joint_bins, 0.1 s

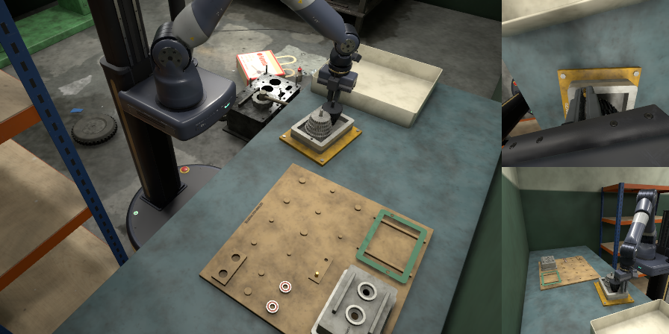R joints -36 49 81 -1 50 -59, 459 285 76, 0 -1 -100, 100 9 0, 7. Torso joints 521. Base. Camera 800 -662 811, -39 56 -73, 82 58 0

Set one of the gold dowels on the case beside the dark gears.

128 129 128 128 127 128 1 128 128 128 128
